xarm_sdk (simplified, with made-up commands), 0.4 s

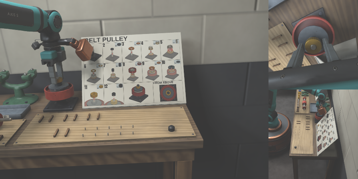R 695 241 112, -1 0 -100, 86 51 -1, 45. Camera 195 -633 418, 69 63 -36, 66 -75 -5
arm.set_servo_cartesian([695.3, 240.8, 112.1, -179.7, -0.1, 120.5])
arm.set_gripper_position(350)

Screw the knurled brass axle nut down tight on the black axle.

arm.set_servo_cartesian([694.9, 240.8, 112.1, -179.9, 0.1, 106.2])
arm.set_gripper_position(7)
